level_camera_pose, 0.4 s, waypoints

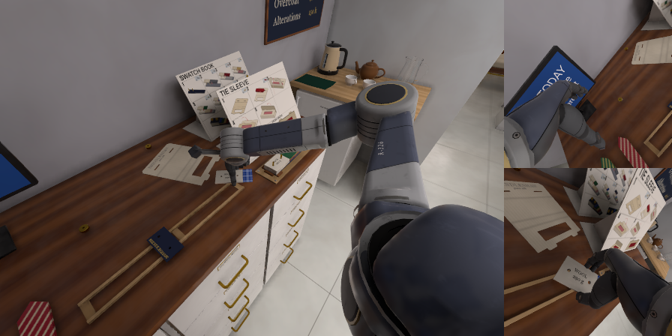R -58 510 510, 0 100 -1, -4 1 100, 52, tips 15 14 124, 24 80 126, 6 81 125, -10 42 56, -22 41 51. L -477 231 214, 0 100 0, 52 0 -86, 96, tips 15 12 123, 21 -106 124, 4 -106 125, -13 -107 122, -28 -104 102. Base. Head -31 43. Camera 592, 0 69 73, 100 0 0
R485628377500600499496501600052t500500500i500500500m500500500r500500500l500500500 L381558303500600500552500414096t500500500i500500500m500500500r500500500l500500500 B500500500 E500500

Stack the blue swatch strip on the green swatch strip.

R504627397500600500456500590037t503535491i499481497m500482496r499501500 L381558304500600500552500414096
